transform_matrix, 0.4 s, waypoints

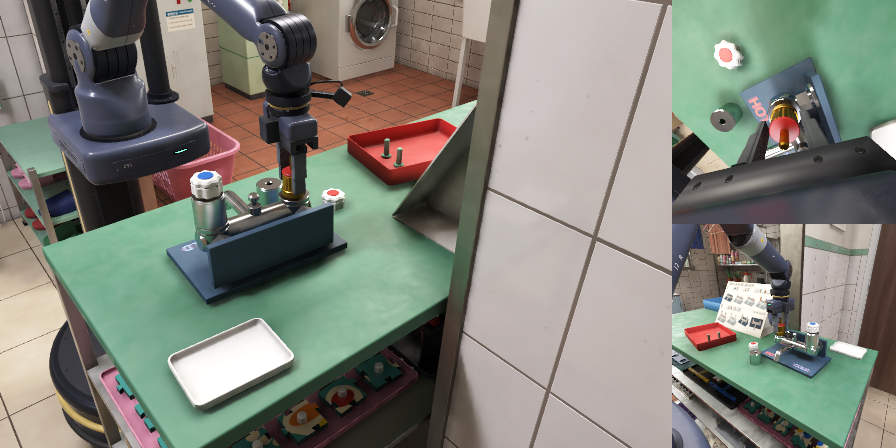R 594 102 118, -1 1 -100, 98 -20 -1, 46. Base. Camera 1280 -358 552, -66 53 -54, 63 78 1
matrix: 0.201 0.980 -0.005 0.594 0.980 -0.201 0.006 0.102 0.005 -0.006 -1.000 0.118; gripper: 0.046
base: 0.000 0.000 0.000

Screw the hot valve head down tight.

matrix: -0.610 0.792 0.002 0.594 0.792 0.610 0.004 0.102 0.002 0.004 -1.000 0.118
